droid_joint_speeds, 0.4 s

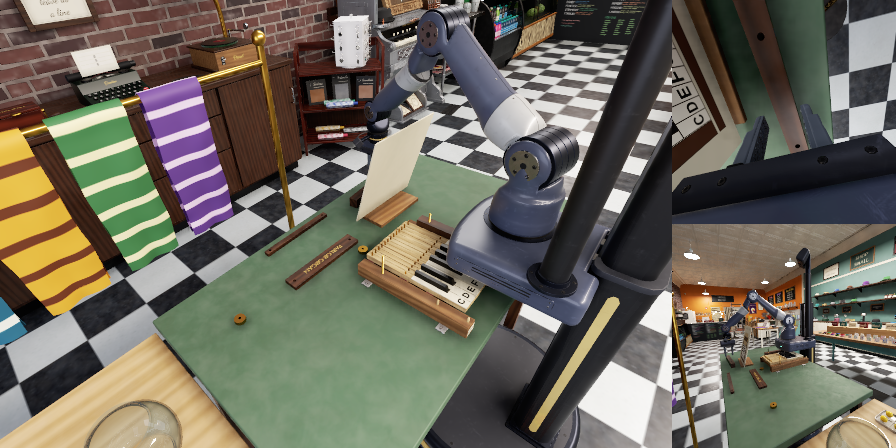R joints 12 60 72 0 48 -107, 578 -112 70, 0 0 -100, 100 8 0, 42. Torso joints 575. Base. Camera -102 782 712, 56 -55 -61, -73 -68 -6

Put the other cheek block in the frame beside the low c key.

[0.00, 0.06, -0.04, 0.00, -0.01, -0.01, 0.62, 0.000, 0.000, 0.000, 0.000]
